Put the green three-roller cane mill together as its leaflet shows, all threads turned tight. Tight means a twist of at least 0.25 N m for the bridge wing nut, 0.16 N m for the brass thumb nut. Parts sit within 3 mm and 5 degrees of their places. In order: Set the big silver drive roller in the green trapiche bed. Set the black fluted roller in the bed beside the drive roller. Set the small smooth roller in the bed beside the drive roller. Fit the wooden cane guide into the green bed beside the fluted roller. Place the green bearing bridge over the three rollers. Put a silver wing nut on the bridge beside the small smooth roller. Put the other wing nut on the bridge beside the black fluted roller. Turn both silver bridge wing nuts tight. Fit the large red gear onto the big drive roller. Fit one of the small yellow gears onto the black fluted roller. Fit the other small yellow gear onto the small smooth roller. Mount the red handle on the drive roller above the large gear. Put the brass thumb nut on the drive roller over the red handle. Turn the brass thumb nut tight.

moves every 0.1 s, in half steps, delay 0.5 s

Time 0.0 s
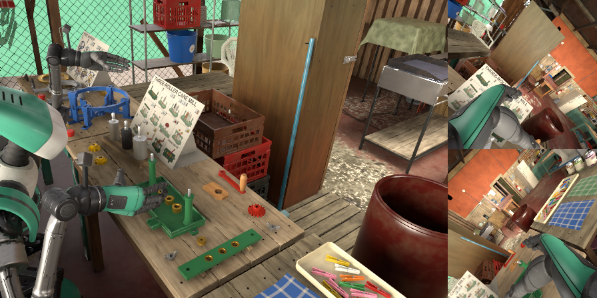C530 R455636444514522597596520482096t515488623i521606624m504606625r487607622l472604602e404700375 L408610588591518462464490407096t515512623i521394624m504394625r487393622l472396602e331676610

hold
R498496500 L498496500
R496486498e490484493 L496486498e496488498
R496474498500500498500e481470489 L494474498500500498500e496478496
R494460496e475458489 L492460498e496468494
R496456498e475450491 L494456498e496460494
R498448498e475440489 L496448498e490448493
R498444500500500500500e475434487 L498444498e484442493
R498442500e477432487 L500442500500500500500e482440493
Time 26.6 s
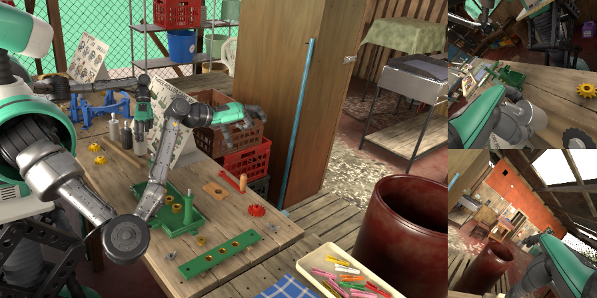C530 R521616483560577523571436529096t515488623i524605624m506606625r490540566l479539560e457640394 L426682585500600500488500599048t516484625i524421625m506422625r490457556l478459551e351635578

L538458474
L556464463
L569468450
L573470442e559488482
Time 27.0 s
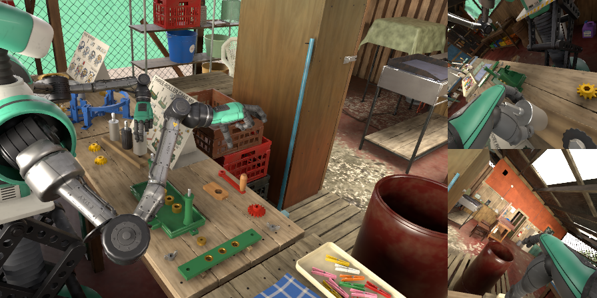C530 R521616483560577523571436529096t515488623i524605624m506606625r490540566l479539560e457640394 L426681585500600500488500599048t516484625i524421625m506422625r490457556l478459551e351635578

L572472436e557488479
L568474432e555490477
L564474428498500498500e553492475
L560476424e548492473
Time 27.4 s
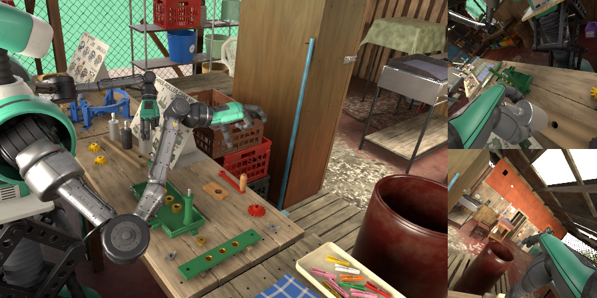C530 R521616483560577523571436529096t515488623i524605624m506606625r490540566l479539560e457640394 L439675577500600500488500599048t516484625i524421625m506422625r490457556l478459551e360633575

L555476421e544494471
L551476417e540494472
L545480413e536498472
L539480412500500500500e532500470
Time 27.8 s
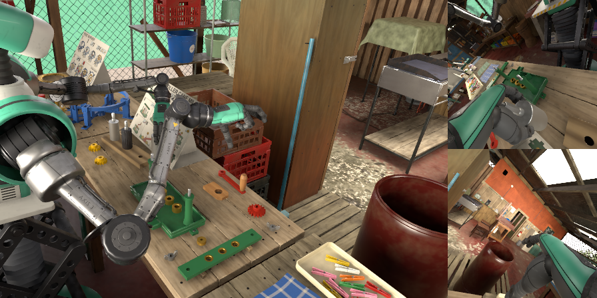C530 R521616483560577523571436529096t515488623i524605624m506606625r490540566l479539560e457640394 L451673564500600500488500599048t516484625i524421625m506422625r490457556l478459551e371632570

L531480408e526502472
L524480406e523504475
L516484405e517508477
L508484403e513510479
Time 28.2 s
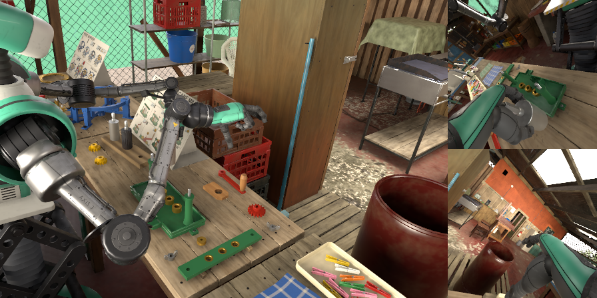C530 R521617483560577523571436529096t515488623i524605624m506606625r490540566l479539560e457640394 L461671547500600500488500599048t516484625i524421625m506422625r490457556l478459551e380631563

L501484410e507512484
L493486422e503512488
L491500448e500512492
L492512470e498512494
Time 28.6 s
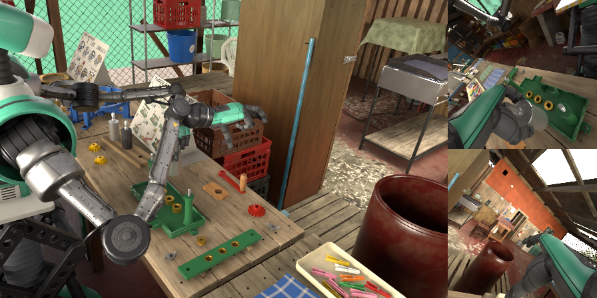C530 R521617483560577523571436529096t515488623i524605624m506606625r490540566l479539560e457640394 L467670528500600500488500599048t516484625i524421625m506422625r490457556l478459551e385632558

L495518490e496510496
L498516496e496508496
L498506500e498504500
hold
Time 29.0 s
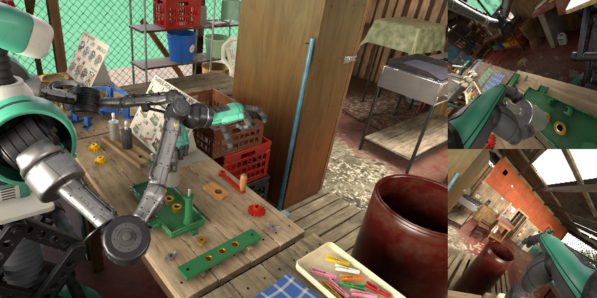C530 R521616483560577523571436529096t515488623i524605624m506606625r490540566l479539560e457640394 L466670512500600500488500599048t516484625i524421625m506422625r490457556l478459551e386635554

hold
hold
hold
hold
